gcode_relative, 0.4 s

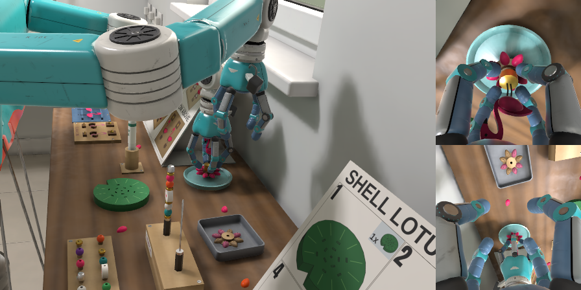R 534 -210 209, 0 0 -100, -62 79 0, 59, tips 0 -36 123, 37 0 123, 0 37 123, -37 0 123. L 536 -20 47, 0 0 -100, 100 1 0, 29, tips 0 21 123, 21 0 123, 0 -21 123, -21 0 123. Base. Camera 285 -955 507, 25 88 -39, 97 -24 9

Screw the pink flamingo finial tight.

T1 G91 G1 X0.0 Y0.0 Z0.0 A0.0 B0.0 C0.0 S59.2
T2 G91 G1 X0.4 Y-0.7 Z-1.9 A-0.3 B-0.3 C19.9 S13.2
T2 M100 (thumb) 0.0 -8.3 0.1
T2 M100 (index) -6.7 0.0 0.1
T2 M100 (middle) 0.0 7.8 0.3
T2 M100 (ring) 8.8 0.0 0.1
